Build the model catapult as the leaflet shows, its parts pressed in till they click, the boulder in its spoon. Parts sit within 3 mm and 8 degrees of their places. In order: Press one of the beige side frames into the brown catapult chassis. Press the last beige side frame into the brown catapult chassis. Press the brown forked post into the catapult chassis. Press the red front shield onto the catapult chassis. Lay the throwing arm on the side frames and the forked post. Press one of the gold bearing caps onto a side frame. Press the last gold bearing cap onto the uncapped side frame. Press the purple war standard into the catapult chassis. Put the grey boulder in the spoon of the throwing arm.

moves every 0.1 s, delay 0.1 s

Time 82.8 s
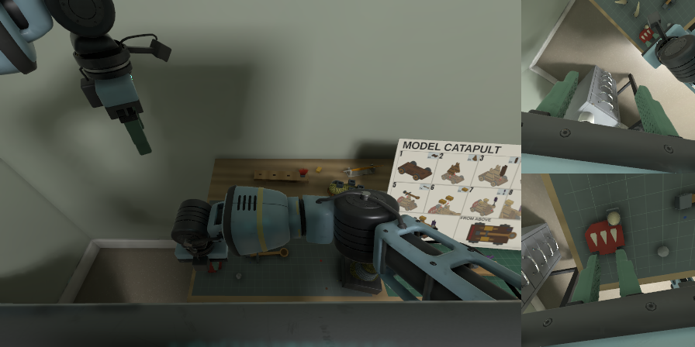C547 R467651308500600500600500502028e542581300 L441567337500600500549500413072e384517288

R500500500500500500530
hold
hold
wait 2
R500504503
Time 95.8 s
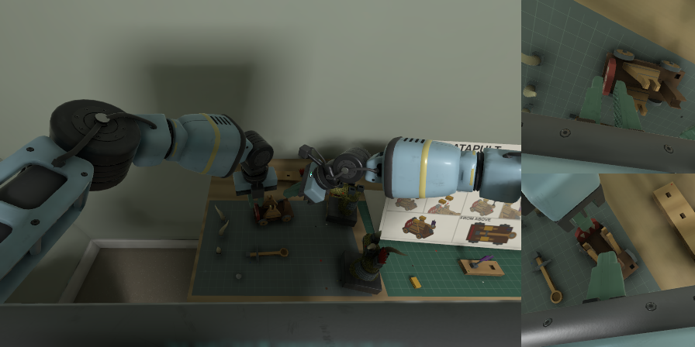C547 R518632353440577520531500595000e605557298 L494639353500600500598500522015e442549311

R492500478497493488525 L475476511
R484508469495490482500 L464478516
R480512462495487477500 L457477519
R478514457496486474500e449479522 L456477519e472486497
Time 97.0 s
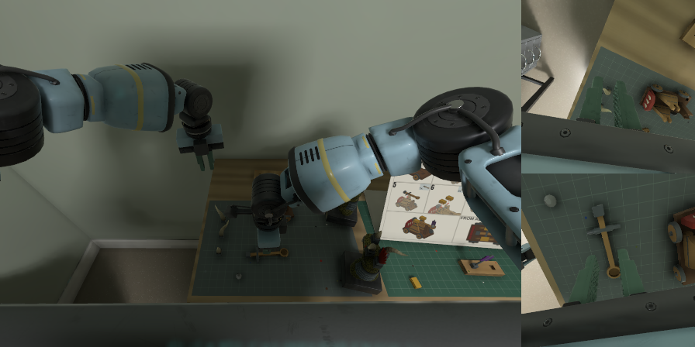C547 R504646320500600500494500600025e566545312 L459616368500600500598500522015e418535309

hold
hold
hold
R500507499
R501514499
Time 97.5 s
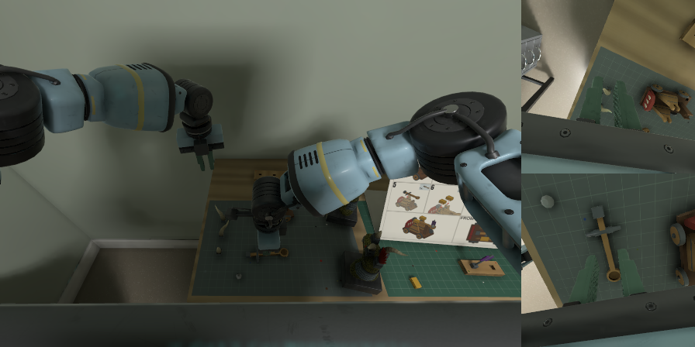C547 R503648320500600500494500600025e566547312 L460616368500600500598500522015e419535309

R501519499500500499500
R501520500
R500517500
R500511500
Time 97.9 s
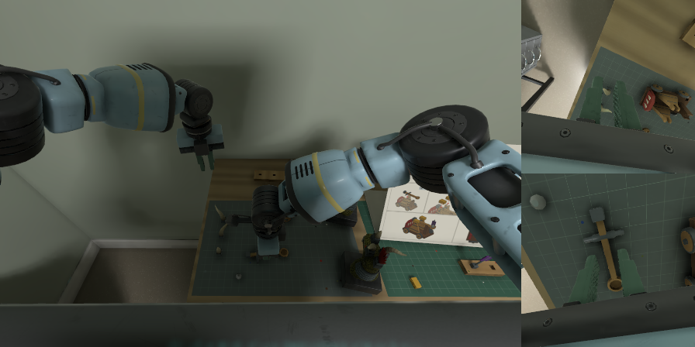C547 R504655319500600500494500600025e564552311 L460616367500600500598500522015e419535309

R500505500
R500502499
hold
hold
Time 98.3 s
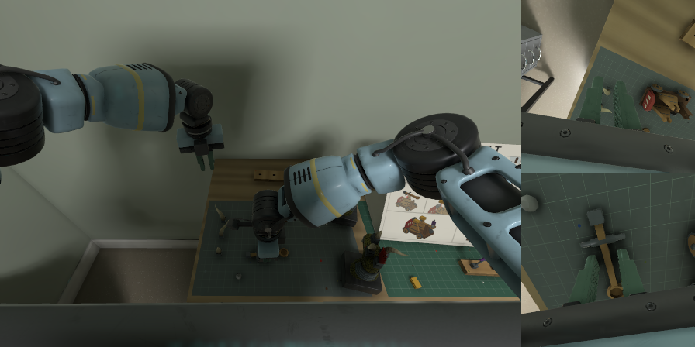C547 R504658319500600500494500600025e563554311 L460616368500600500598500522015e418535309

R500500500500500500475
hold
hold
hold
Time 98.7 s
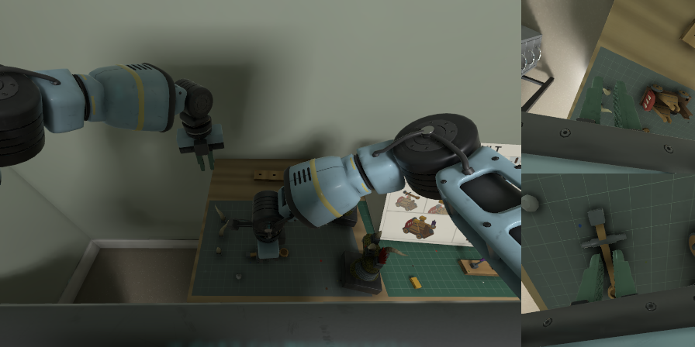C547 R504658319500600500494500600007e563554311 L460616368500600500598500522015e418535309

hold
hold
R500490500
R500480501
R501472506500499500500 L500500500
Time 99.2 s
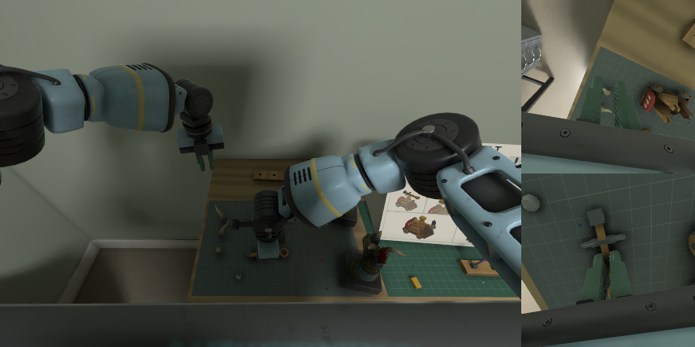C547 R504657319500600500494500600007e564553311 L460617367500600500598500522015e419535309

R503470512499498500500e507478501
R506468526499497500500
R508468538500496500500
R510468545500495500500
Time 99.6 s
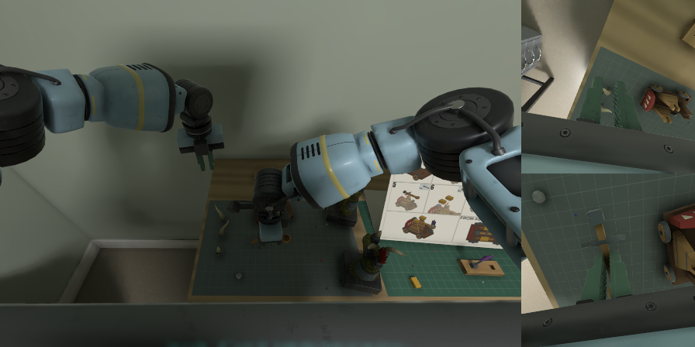C547 R505643326500600500491500600007e567545312 L460616368500600500598500522015e419535309

R510467548500494500500
R510469545500494500500
R509474538500495500500
R507484529501497500500
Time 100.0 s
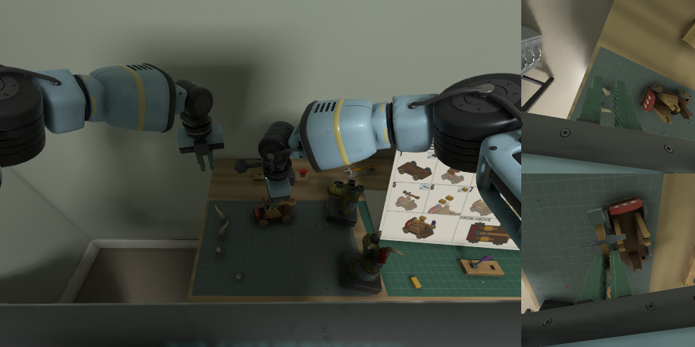C547 R509629346500600499483501598007e570540311 L460617368500600500598500522015e419535309

R504495522501498500500
R502510513500498500500
R501520506
R500521502
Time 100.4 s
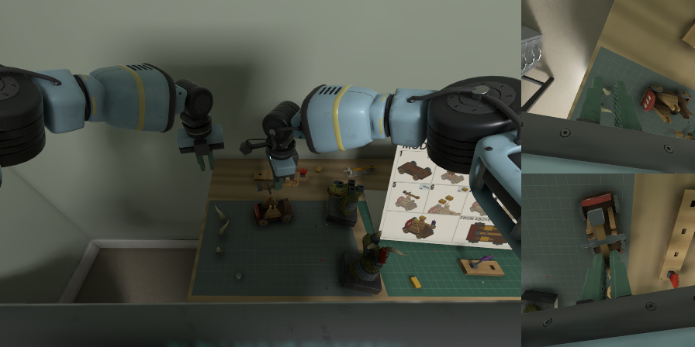C547 R512627356500600499479501598007e567542312 L460617368500600500598500522015e419535309

R500517501
R500510500
hold
hold
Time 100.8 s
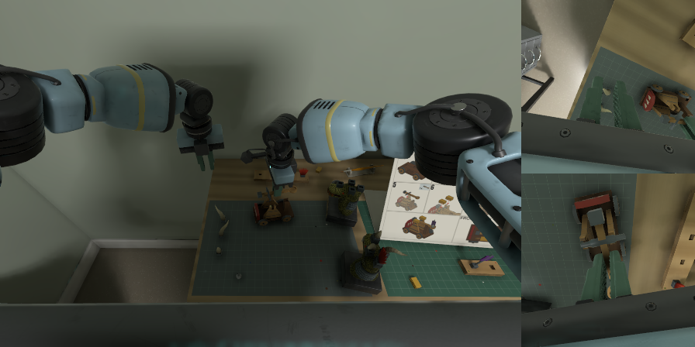C547 R512634356500600499478501598007e566547312 L460617368500600500598500522015e419535309

R504506497500501500500
R507512494500502500500
R506514495500502500500
R504512497
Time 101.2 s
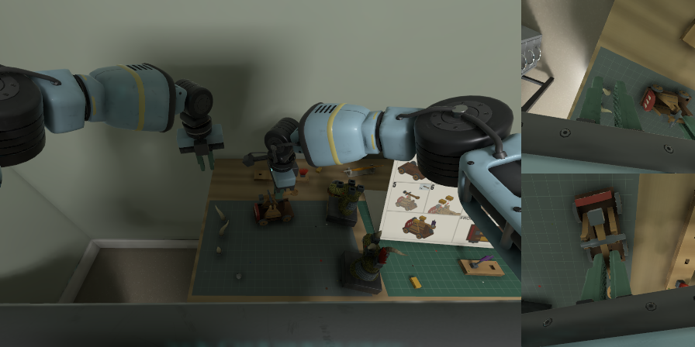C547 R513637355500600500480500598007e567548311 L460617368500600500598500522015e419536309

R502510498500501499500
R500506500
R500505500
R500505500
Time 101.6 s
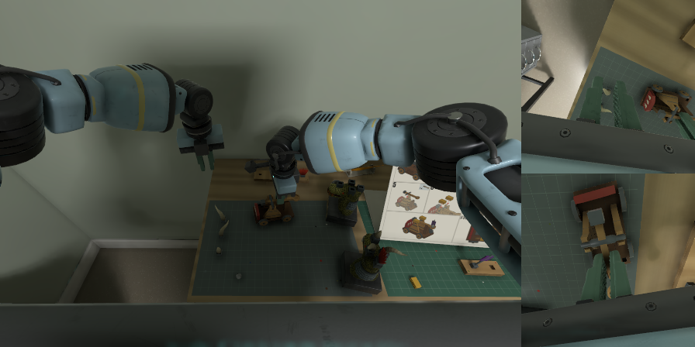C547 R514641354501600500481500598007e567550311 L460617368500600500598500522015e419535309

R500505500
R500504500
hold
hold
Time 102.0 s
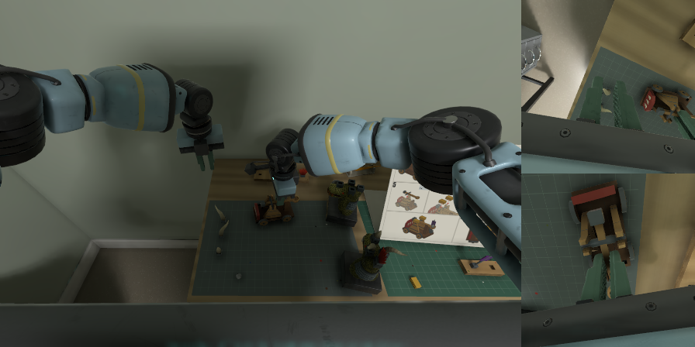C547 R514643354501600500481500598007e567552311 L460617368500600500598500522015e419535309

R500501500500500500510
R500500500500500500508
hold
R501497500
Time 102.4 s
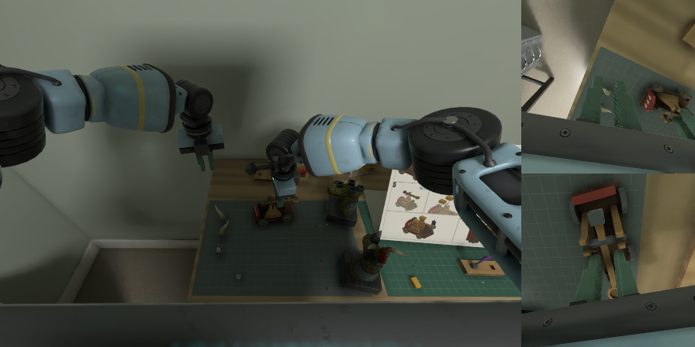C547 R514643354500600500481500598015e567552311 L460617367500600500598500522015e419536309

R501490500
R501482499500501500527e504484501
R506476496500508500500
R514473493500517500500
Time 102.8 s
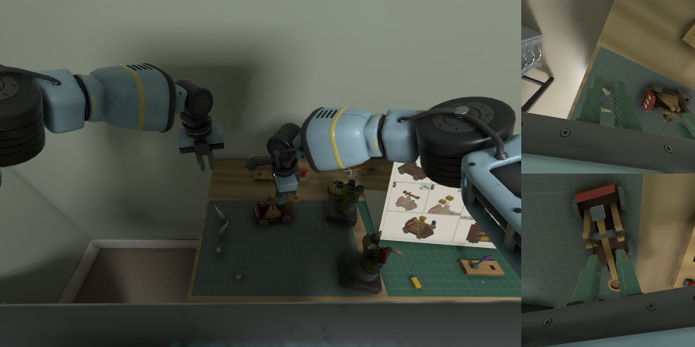C547 R515637354501600500483500599027e568548311 L460617368500600500598500522015e419535309

R523471489500526500500
R529470486500533500500
R533472484499537501500
R535475483499538501500
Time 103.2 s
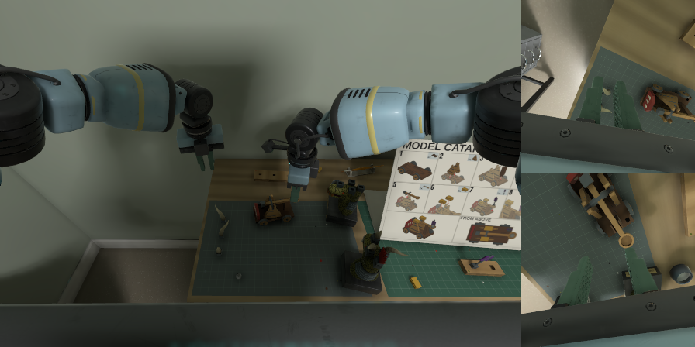C547 R525625349500600501526499597042e580536310 L460617368500600500598500522015e418535309

R539480481499539500500e537475483
R542484479499539500500
R544489478499539500500
R547493477499539500500e546499473
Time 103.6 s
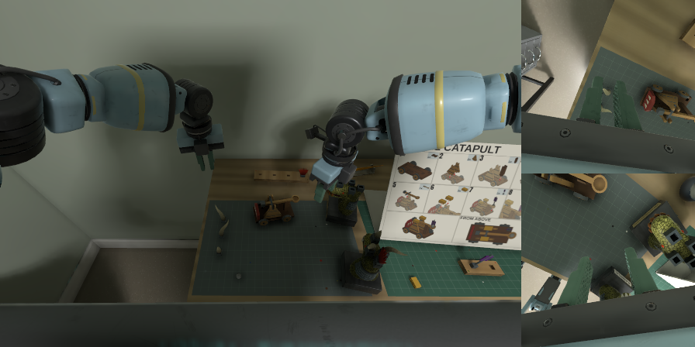C547 R543616340499600500575500566042e597526302 L460617368500600500598500522015e419535309

R549495476500539500500e552511468
R551498475500538500500e550513463
R551501474499538500500e544513460
R549502475499539500500e541515456
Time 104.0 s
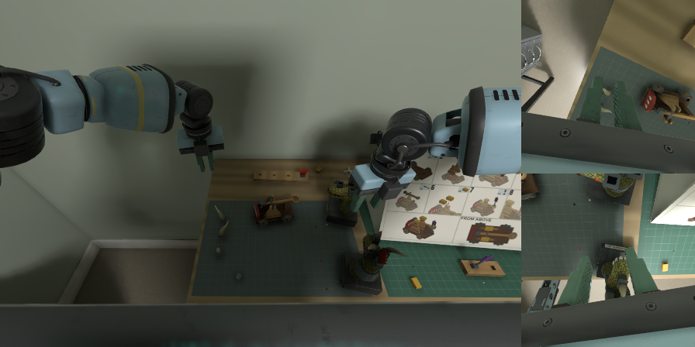C547 R565614329499600500599501513042e619528288 L459617367500600500598500522015e418536309

R547508474499539500500
R544512475499539500500e531521456
R539514476500538500500
R535520475500538499500
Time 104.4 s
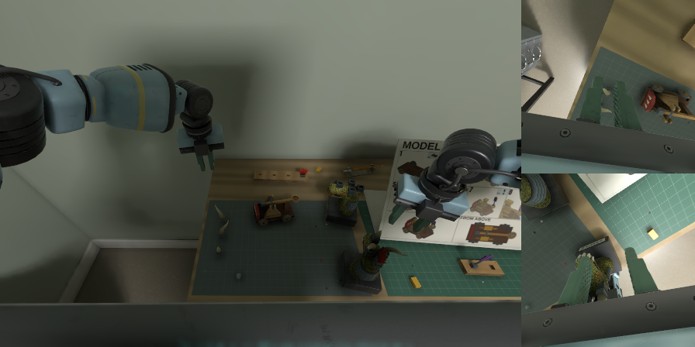C547 R585618318499600500589501454042e635536268 L460617368500600500598500522015e419536309

R528526476500539500500
R523531477499539500500
R518535479499536500500
R514536481500533500500
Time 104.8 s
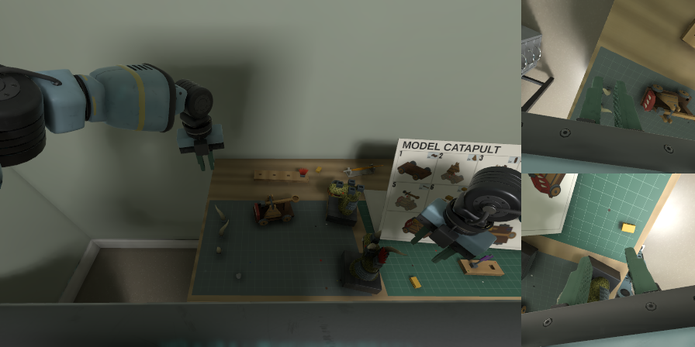C547 R597630307500600500549500413042e642543254 L460617368500600500598500522015e419536309

R510535485500525500500
R507532490500517500500
R504526496500509500500e499511503
R501518499
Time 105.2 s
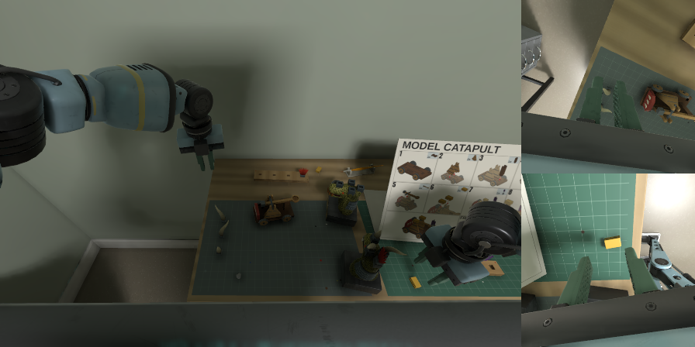C547 R601645301500600500517500401042e642547251 L460617368500600500598500522015e419536309

R500509500
hold
R500500500
hold
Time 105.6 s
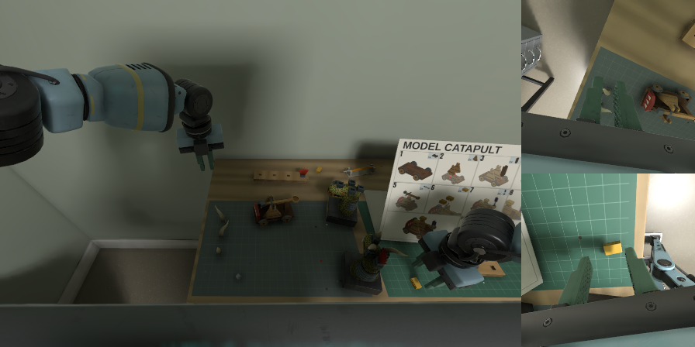C547 R601648300500600500516500401042e642549252 L459616367500600500598500522015e418535309

R500501500
R499506499
R499513497500501500500
R499517496
R500518496
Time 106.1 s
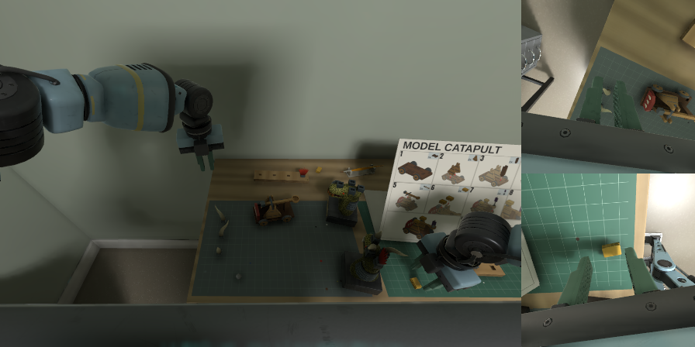C547 R601651300500600500516500401042e641550253 L460616367500600500598500522015e418535309

R500515498
R499511500
R500505500
hold
